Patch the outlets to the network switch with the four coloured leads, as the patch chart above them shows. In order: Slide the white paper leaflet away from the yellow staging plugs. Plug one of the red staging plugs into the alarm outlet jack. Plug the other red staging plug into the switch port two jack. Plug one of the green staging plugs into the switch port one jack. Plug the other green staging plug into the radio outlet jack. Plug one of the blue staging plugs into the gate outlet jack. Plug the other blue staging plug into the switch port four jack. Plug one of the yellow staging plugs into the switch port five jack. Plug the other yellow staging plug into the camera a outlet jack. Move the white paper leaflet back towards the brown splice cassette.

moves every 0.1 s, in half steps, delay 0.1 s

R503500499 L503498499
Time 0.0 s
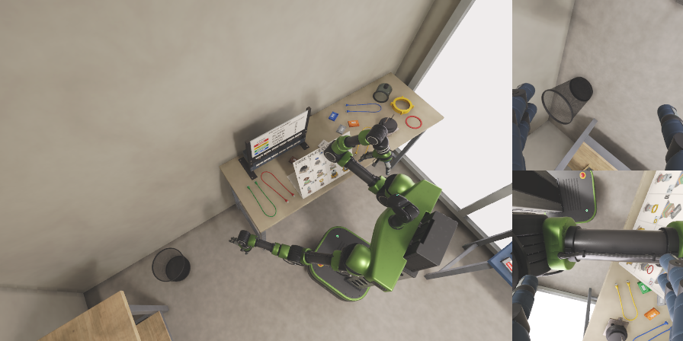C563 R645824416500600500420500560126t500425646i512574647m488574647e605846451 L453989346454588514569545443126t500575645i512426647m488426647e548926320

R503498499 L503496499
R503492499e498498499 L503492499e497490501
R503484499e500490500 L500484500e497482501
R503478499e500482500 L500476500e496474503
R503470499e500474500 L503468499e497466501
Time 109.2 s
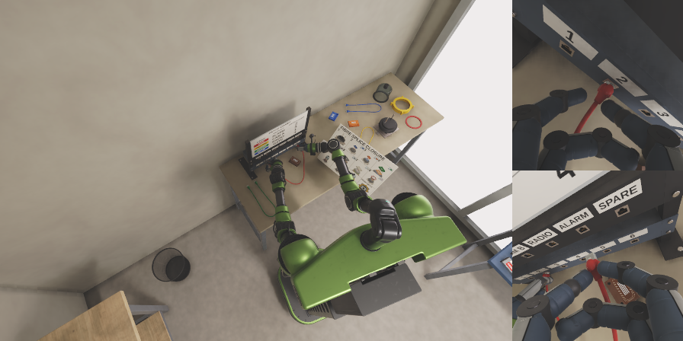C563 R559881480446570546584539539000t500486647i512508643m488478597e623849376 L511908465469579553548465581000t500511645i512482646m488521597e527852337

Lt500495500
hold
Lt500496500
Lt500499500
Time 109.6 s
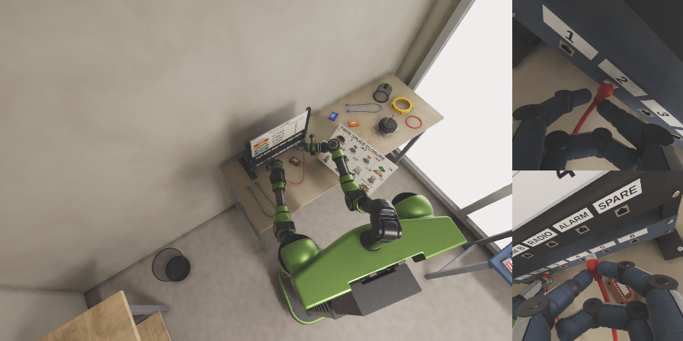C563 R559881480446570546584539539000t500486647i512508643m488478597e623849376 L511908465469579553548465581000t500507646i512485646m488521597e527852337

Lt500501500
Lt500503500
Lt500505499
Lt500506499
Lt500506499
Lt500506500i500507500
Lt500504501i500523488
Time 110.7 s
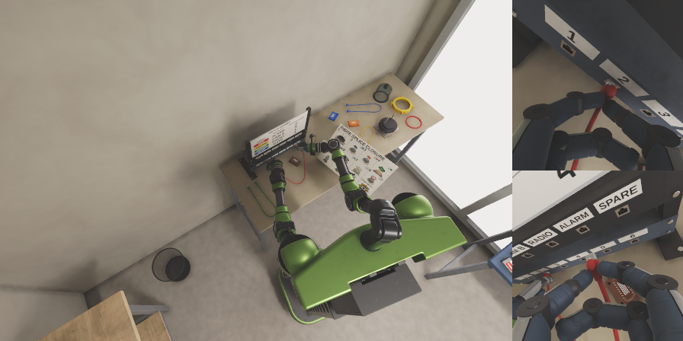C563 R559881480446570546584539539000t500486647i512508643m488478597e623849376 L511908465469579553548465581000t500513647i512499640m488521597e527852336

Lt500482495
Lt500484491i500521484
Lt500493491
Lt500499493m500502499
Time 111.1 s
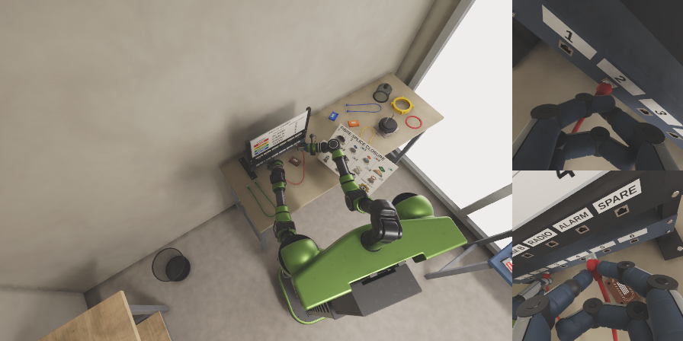C563 R559881480446570546584539539000t500486647i512508643m488478597e623849377 L511908465469579553548465581000t500505648i512508634m488520598e527851337

Lt500501497
Lt500501500
Lt500500501
Lt500499501
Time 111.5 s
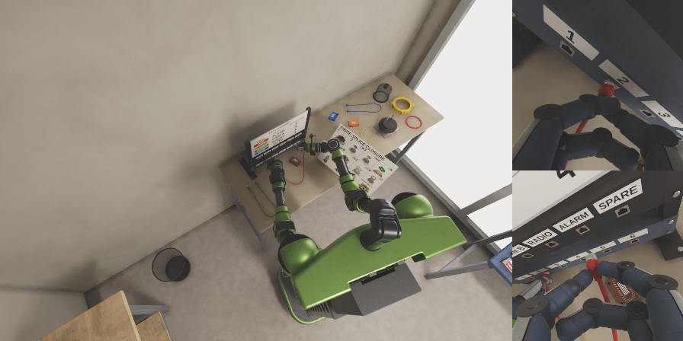C563 R559881480446570546584538539000t500486647i512508643m488478597e623849376 L511908465469579553548465581000t500510645i512512631m488521597e527852336

hold
hold
L500498500
L499496502
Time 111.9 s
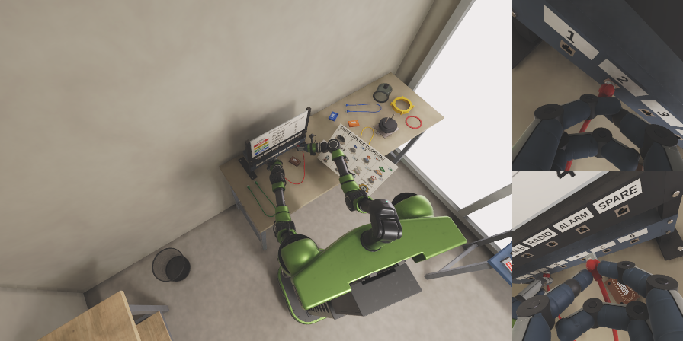C563 R559881480446570546584539539000t500486647i512508643m488478597e623849376 L511908465469579553548465581000t500511646i512513631m488522597e527852336

L497498507
L495498511
Lt500497499
L493498505t500496500
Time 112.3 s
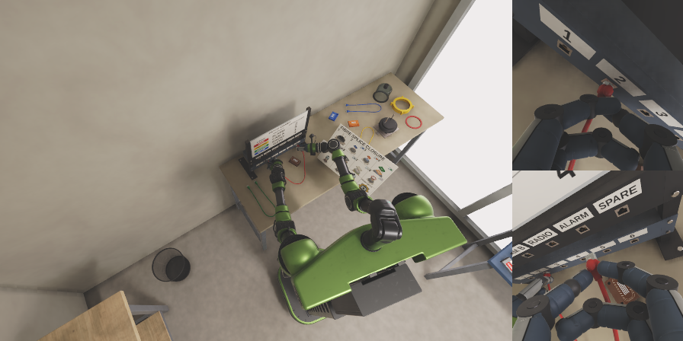C563 R559881480446570546584539539000t500486647i512508643m488478597e623849376 L511908466469579553548465581000t500510645i512512631m488522597e527851338

hold
hold
Lt500497501
Lt500498501
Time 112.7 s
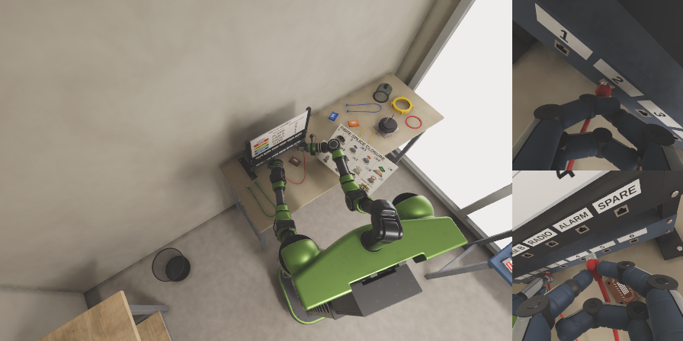C563 R559881480446570546584539539000t500486647i512508643m488478597e623849377 L511908466469579553548465581000t500508645i512512631m488522597e527851338

L488498501t500499500
L487496500t500500499
Lt500501499
L488498501t500501498
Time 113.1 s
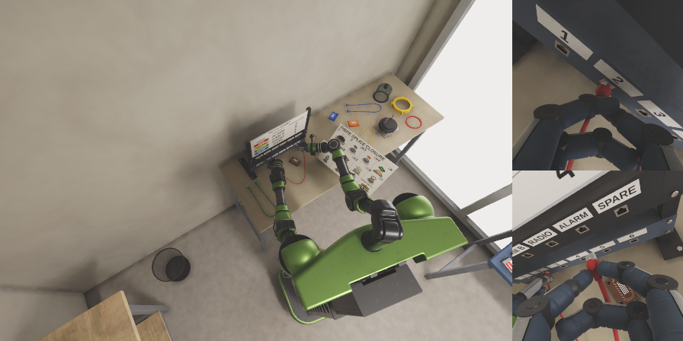C563 R559881480446570546584539539000t500486647i512508643m488478597e623849377 L511908466469579553548465581000t500509646i512512632m488522597e527851338

Lt500501499
hold
L491498500t500499502
Lt500498503
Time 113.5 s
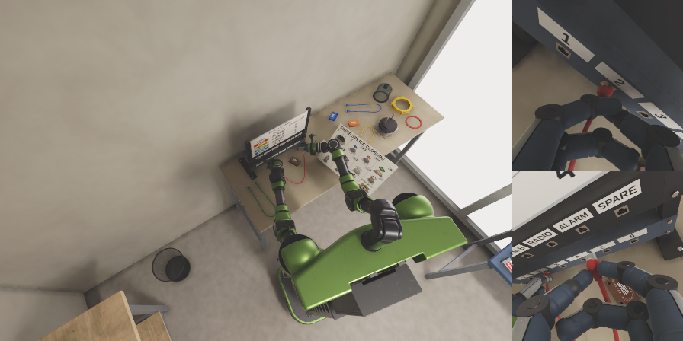C563 R559881480446570546584539539000t500486647i512508643m488478597e623849377 L511908466469579553548465581000t500510644i512513630m488522597e527851338

Lt500496504
L490498502t500496503
Lt500496501
Lt500497499
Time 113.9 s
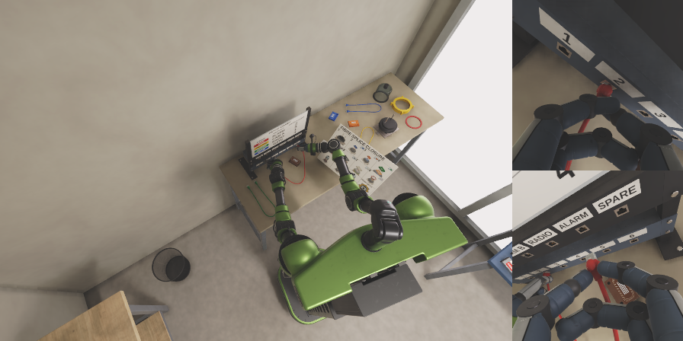C563 R559881480446570546584539539000t500486647i512508643m488478597e623849377 L511908465469579553548465581000t500509648i512511632m488521597e527851338

Lt500498497
L488500503t500499494
Lt500499493
L487498505t500499493
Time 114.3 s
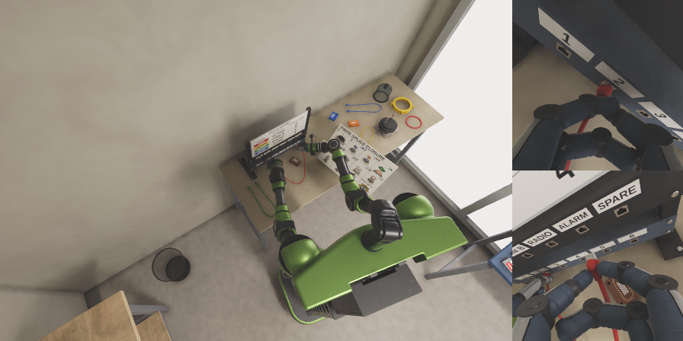C563 R559881480446570546584539539000t500486647i512508643m488478597e623849377 L511908466469579553548465581000t500509646i512512631m488521597e527851338

L488498506t500498496
Lt500495500
Lt500494505
hold
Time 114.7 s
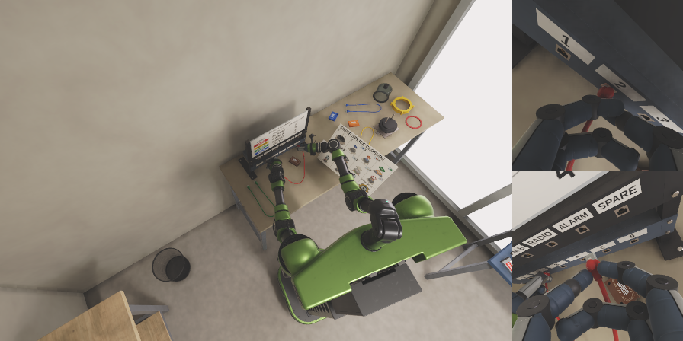C563 R559881480446570546584539539000t500486647i512508643m488478597e623849377 L510908466469579552548465581000t500511641i512515628m488522597e527850338

Lt500495503
hold
hold
L490500502
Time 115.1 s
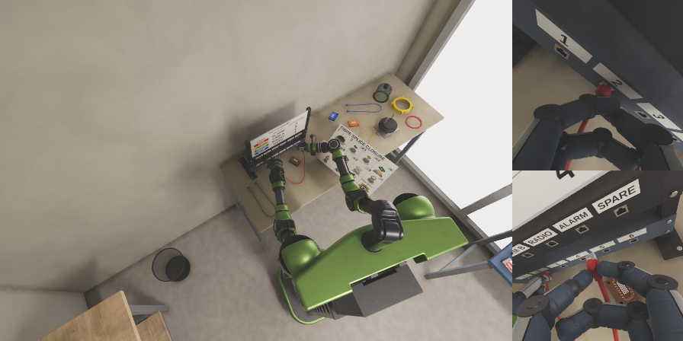C563 R559881480446570546584539539000t500486647i512508643m488478597e623849377 L511908466469579553548465580000t500508646i512512631m488522597e527850338

L494500499
L499500497
L500498496
hold
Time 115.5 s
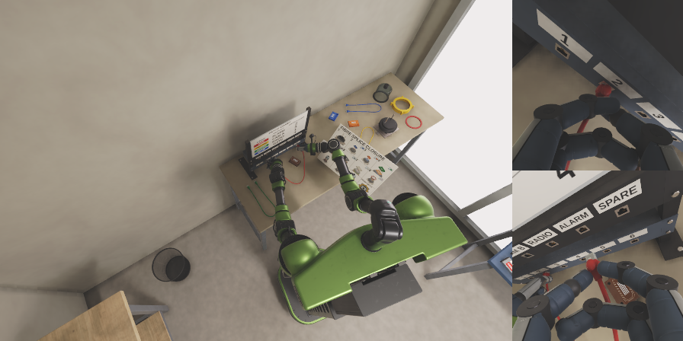C563 R559881480446570546584539539000t500486647i512508643m488478597e623849377 L511907466469579553548465581000t500508646i512512631m488522597e527851338

hold
hold
Lt500501499i500503500
Lt500503498i500475513
Lt500504498i500475513
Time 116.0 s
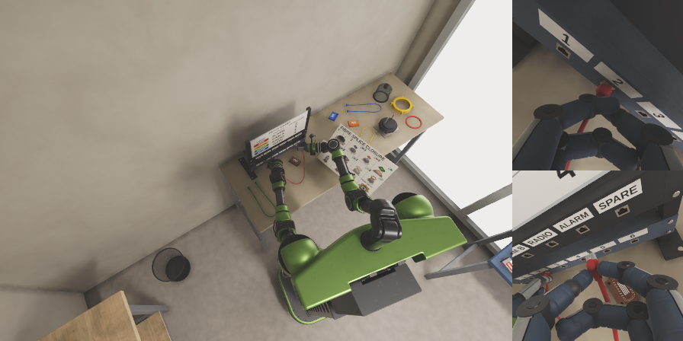C563 R559881480446570546584539539000t500486647i512508643m488478597e623849377 L511907466469579553548465581000t500509646i512511632m488522597e527851337

Lt500503499i500475512
L501498498t500503501i500474510
L500504496t500502501i500472509
Lt500501501i500472508
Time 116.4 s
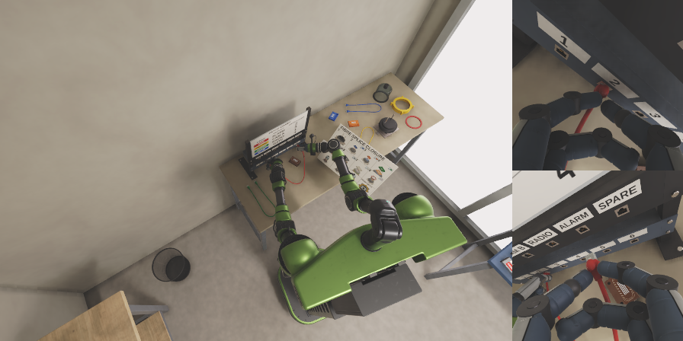C563 R559881480446570546584539539000t500486647i512508643m488478597e623849377 L511906466468579553548465581000t500512645i512494641m488522597e527851337

Li500471507
Li500491501
Lt500499500i500505499
Li500510498
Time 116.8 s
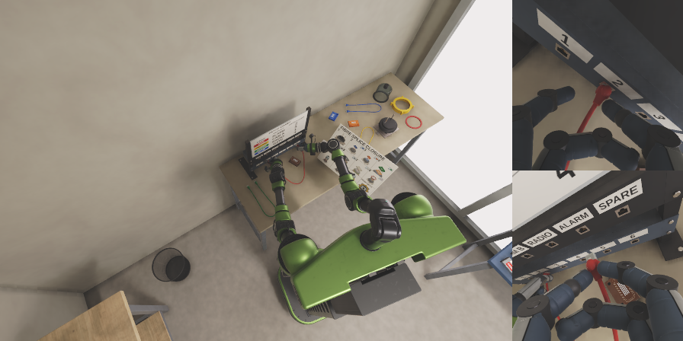C563 R559881480446570546584539539000t500486647i512508643m488478597e623849377 L511908466469579553548465581002t500513646i512468648m488522597e527851338

Lt500498499i500509499
Lt500497499i500506499
L500496496t500499499i500503500
R494500499 L505486489
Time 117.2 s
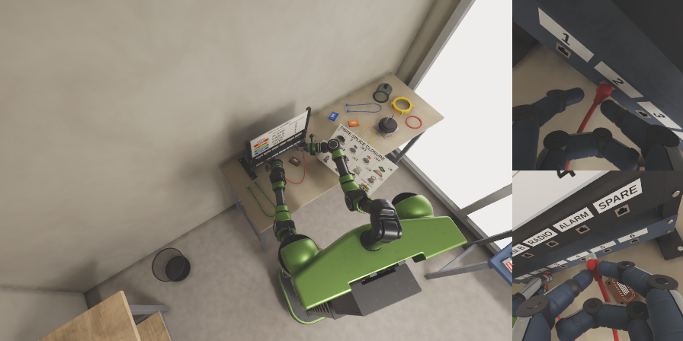C563 R559881480446570546584539539000t500486647i512508643m488478597e623849376 L511908466468579553548465581000t500512645i512477647m488522597e527851337

R488504501 L510474478t500502500
R480506506 L522454464
R475508510 L525442452500502500500t500501501
R474508516 L524442454501502498500
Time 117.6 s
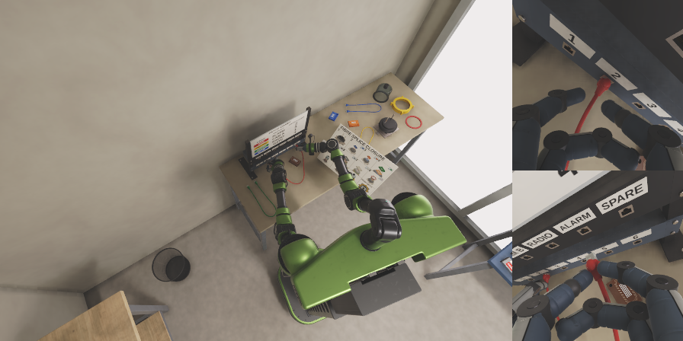C563 R557882481446570546584539539000t500486647i512508643m488478597e623849377 L513902462469579553548465581000t500513645i512479647m488522597e528853333

R475504519 L516456463501502498500
R482502518 L508474479501502498500
R489500513
R495500506
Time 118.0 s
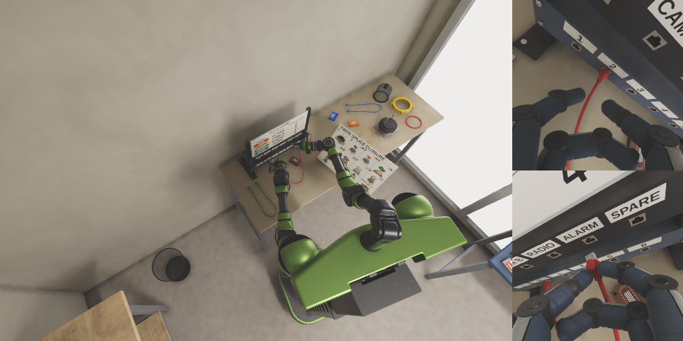C563 R553883485446570546584539539000t500486647i512508643m488478597e620845382 L516895456470579554549464580000t500513646i512479647m488522597e529857326

hold
hold
hold
hold
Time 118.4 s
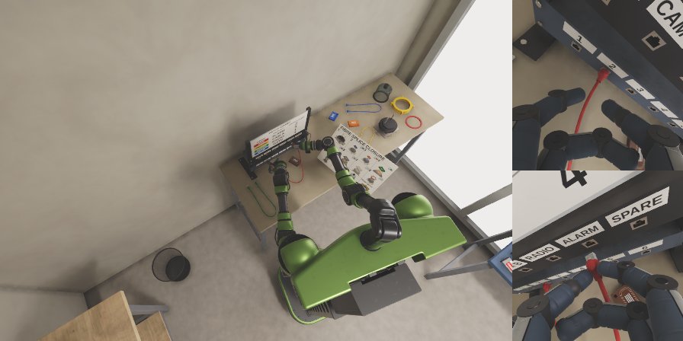C563 R552883485446570546584539539000t500486647i512508643m488478597e620844383 L516895456470579554549464580000t500513646i512479647m488522597e529857325

hold
R497500505503500499500
R491500514
R490500515
R492500512
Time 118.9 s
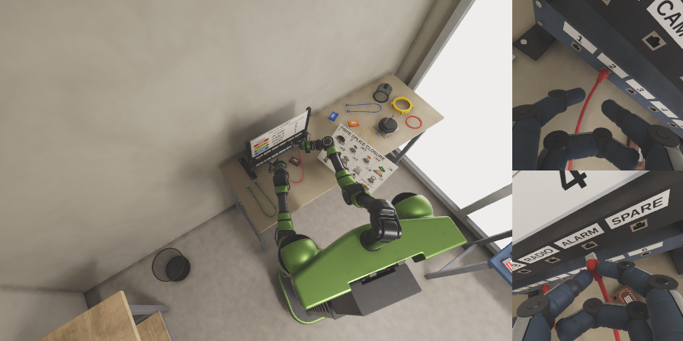C563 R552884487446570547584538540000t500486647i512508643m488478597e619844384 L516895456470579554549464580000t500513646i512479647m488522597e529857325

R495498506
hold
R498496499502500501500
hold
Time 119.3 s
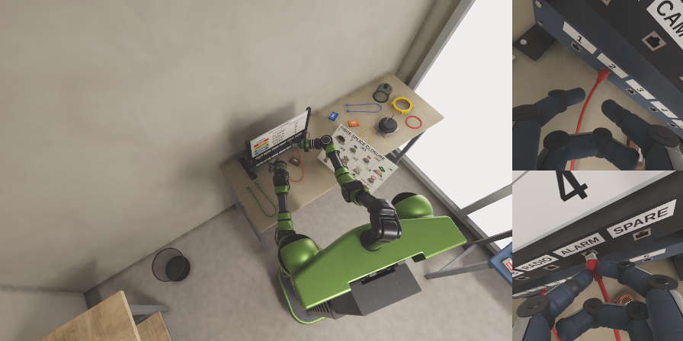C563 R551884489446570547584538540000t500486647i512508643m488478597e619842386 L516895456470579554549464580000t500513646i512479647m488522597e529857325

R500498500
R502498501
hold
R502498501500502500500
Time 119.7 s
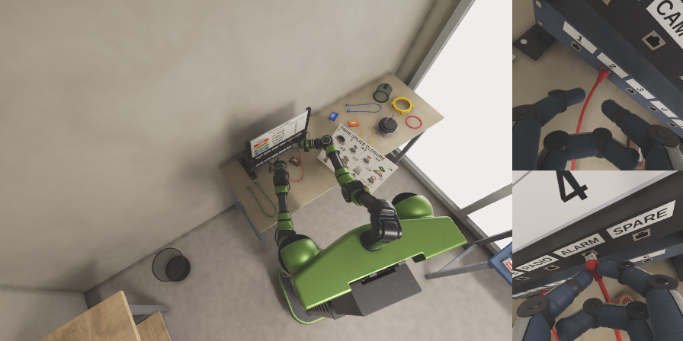C563 R551884489446570547584538540000t500486647i512508643m488478597e619842386 L516895456470579554549464580000t500513646i512479647m488522597e529857326

R498498499500512500500
R492498498500522500500
R488498497500530500500
R486498498501532498500
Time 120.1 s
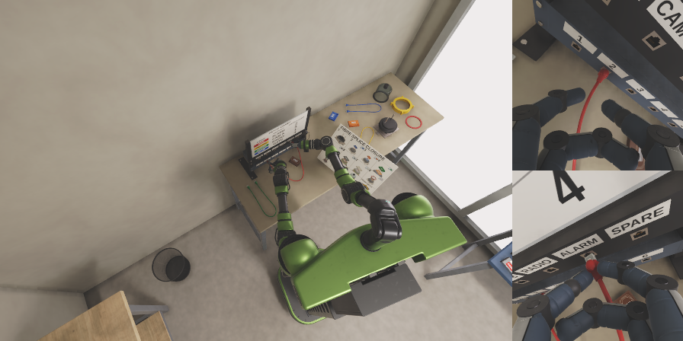C563 R551884489449570550586538535000t500486647i512508643m488478597e618843384 L516895456470579554549464580000t500513646i512479647m488522597e529857326

R487500500502524501500
R489500504502512501500
hold
hold
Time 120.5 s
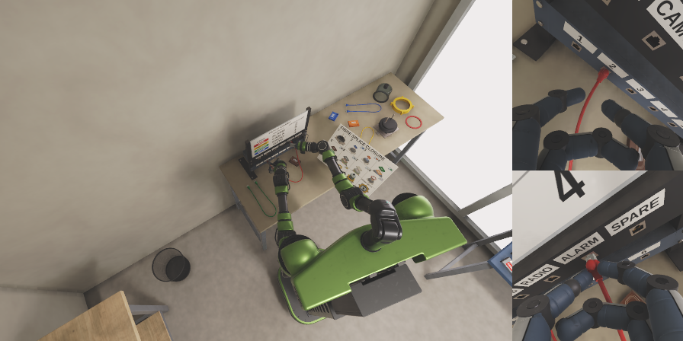C563 R549884489457570557590538522000t500486647i512508643m488478597e617847379 L516895456470579554549464580000t500513646i512479647m488522597e529857326

hold
R495498502500504500500
R491498505500508500500
R490500506500508500500
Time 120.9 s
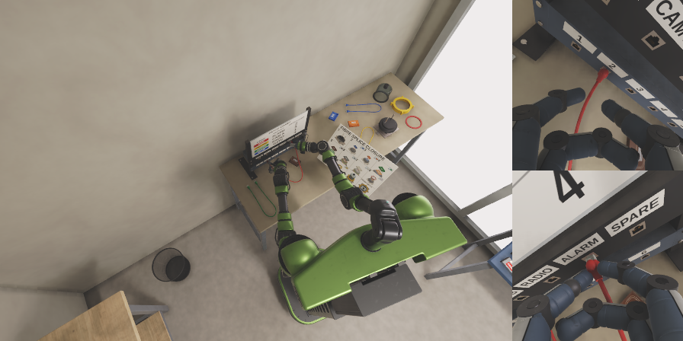C563 R549884489457570557590538521000t500486647i512508643m488478597e617847379 L516895456470579554549464580000t500513646i512479647m488522597e529857326

R489500508
R491502509
R491502509
R491502509
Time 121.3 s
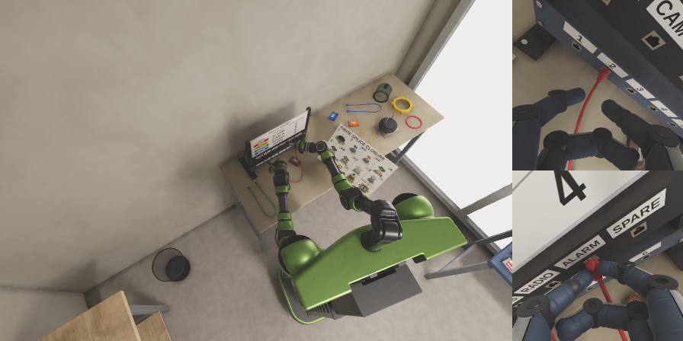C563 R548884490459570559591538518000t500486647i512508643m488478597e616846379 L516895456470579554549464580000t500513646i512479647m488522597e529857326

R490502511
R489502513
R489504513
R489504513
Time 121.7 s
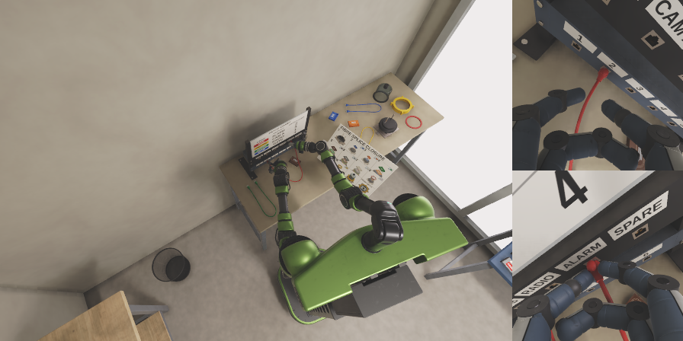C563 R548884490459570559591538518000t500487647i512509642m488478597e616846380 L517895456470579554549464580000t500513646i512479647m488522597e529857326

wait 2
R492504512
R492504512501500498500
hold
Rt500513496
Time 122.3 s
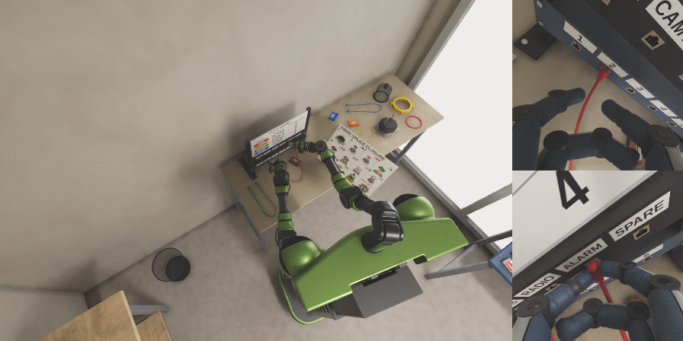C563 R547884490459570559591538518000t500487646i512510642m488478597e616845380 L516895456470579554549464580000t500513646i512479647m488522597e529857326

hold
R495502506
R496500503
R500500500
R502500496
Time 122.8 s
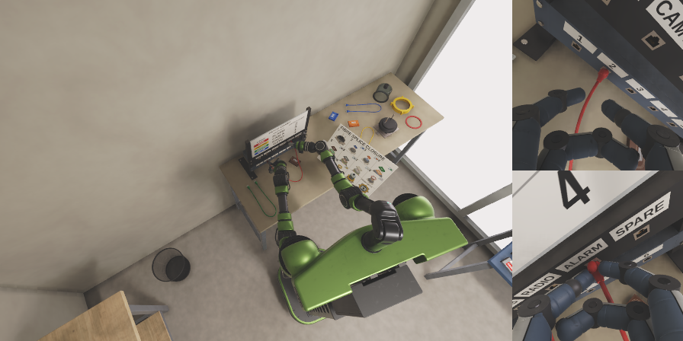C563 R547884490459570559591538518000t500488647i512510642m488478597e616846380 L516895456470579554549464580000t500513646i512479647m488522597e529857326

R502500496
hold
R499500497
hold
hold
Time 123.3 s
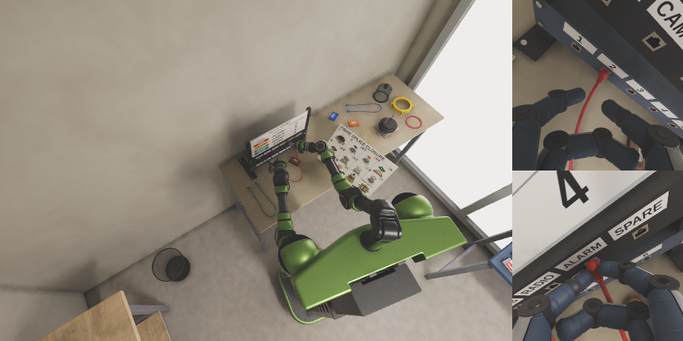C563 R548884490459570559591538518000t500487647i512509642m488478597e616847379 L516895456470579554549464580000t500513646i512479647m488522597e529857326

Rt500497500i500514499
Rt500496500i500512497
Rt500494500i500512497
Ri500513499
Rt500501499i500505503
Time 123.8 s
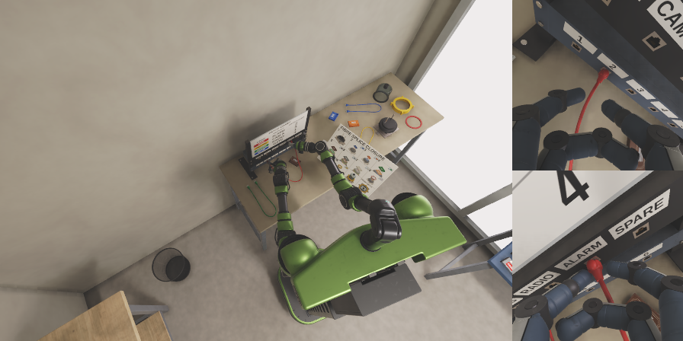C563 R547884490459570559591537518000t500483647i512519640m488478597e616847379 L516895456470579554549464580000t500513646i512479647m488522597e529857326

Rt500505499i500501505
Rt500507499i500497504
Rt500504499i500497503
Rt500504499
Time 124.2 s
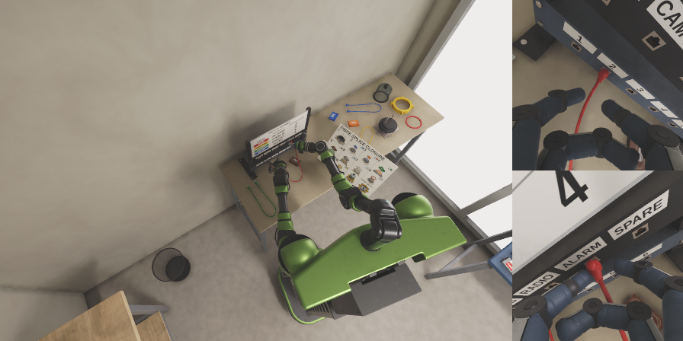C563 R548884490459570559591537518000t500485647i512524644m488478597e616847379 L516895456470579554549464580000t500513646i512479647m488522597e529857325

Rt500505498
Rt500505498
Rt500505497
hold
R504496497 L499498497
R507490490t500504499 L495498493
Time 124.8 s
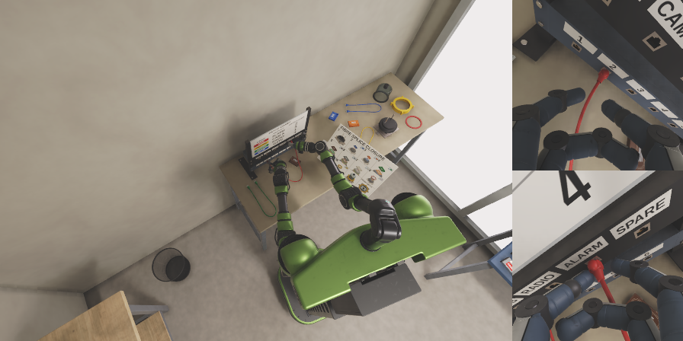C563 R547884490459570559591537518000t500488645i512522645m488478597e616846379 L516895456470579554549464580000t500513646i512479647m488522597e529857325

R513480482t500503500 L485498484499498502500
R520464468t500502501 L471498473500498504500
R524450454t500500502 L455500460499498506500
R514448438t500498501 L435500446501500507500
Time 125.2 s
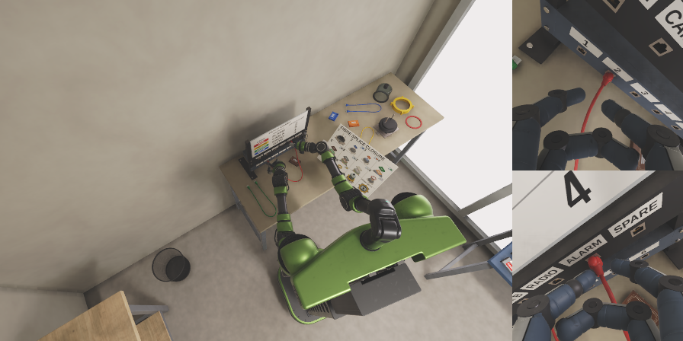C563 R549882488459570559591537518000t500490645i512522645m488478597e617849376 L514895454469579553548465580000t500513646i512479647m488522597e529858324

R498452426501500498500t500498500i500499501 L420500435500502509500
R468468418 L415496428503504508500
R446482414502500496500 L415492423505504509500
R427496412 L418488421506504510500
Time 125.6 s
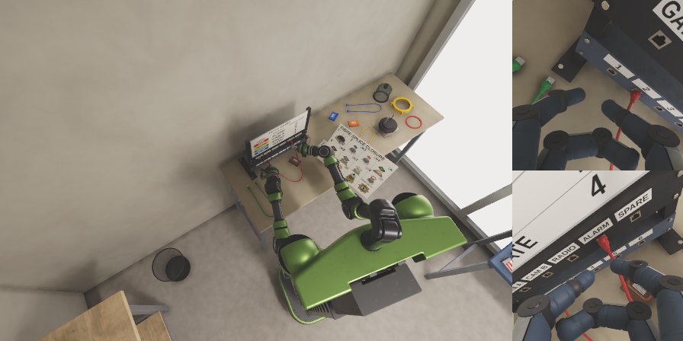C563 R550874478460570559591537518000t500488646i512522646m488478597e619854366 L503895446466577553550467580000t500513646i512479647m488522597e527861314

R418504412504500497500 L425484421506504510500
R416508413 L436480427506504510500
R416508413504498497500 L447480435506504510500
R422508418 L464484451505504507500
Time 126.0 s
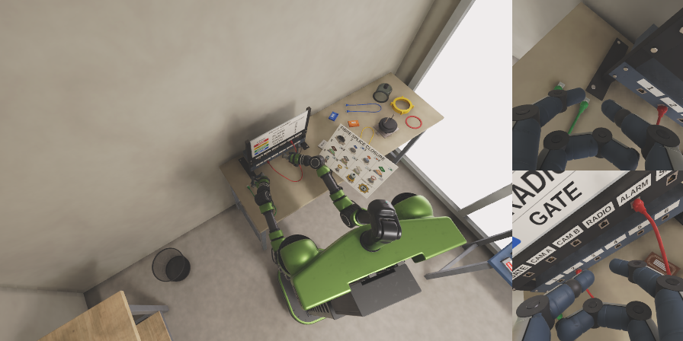C563 R537873462461570560592535519000t500488646i512521646m488478597e617857357 L488893432464573557554467577000t500513646i512479647m488522597e526863303

R432504429 L476488466504502506500
R450504447500498500500 L488494483
R468502465
R485500481502498501500 L501498498
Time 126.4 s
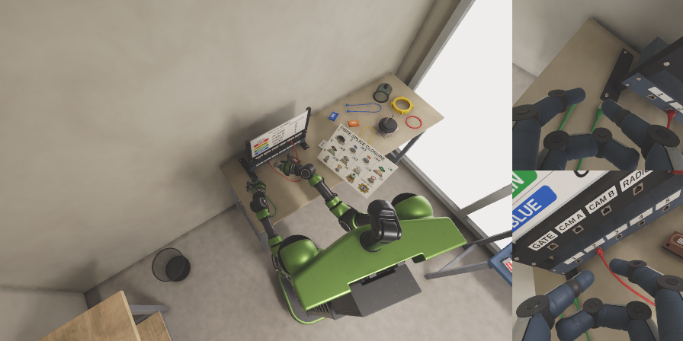C563 R523875448462570561592533520000t500488646i512521646m488478597e615859352 L481890423462570560557467575000t500513646i512479647m488522597e528864298

hold
R499498497
hold
hold
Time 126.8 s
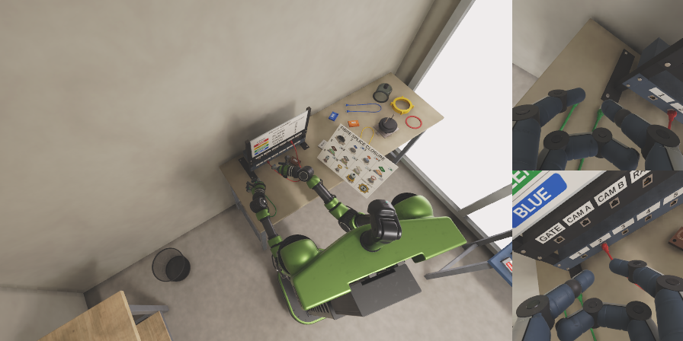C563 R520875445461569561592534521000t500488646i512521646m488478597e614859351 L481890423461570560557467575000t500513646i512479647m488522597e528864297

R501502498 L501502498
R501514498e498516504 L501514498e499516502
R503534499e499534502 L501532498e499534502
R503552499e499548502 L503550499e499548502
R503558499e499550502 L503558499e499550502
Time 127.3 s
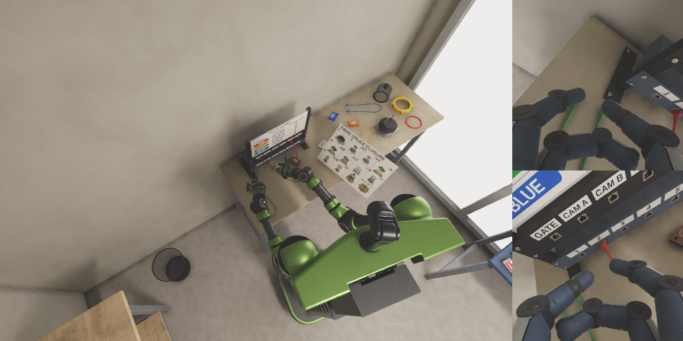C563 R520879445461569561592534521000t500488646i512521646m488478597e614861351 L481894423461570560557467575000t500513646i512479647m488522597e528866297

R501556498e499550502 L503556499e499550502
R502552496e499550502 L501554498e499550502
R502548496e499550502 L501548498e499550502
R502544496e498548504 L501544498e499550502
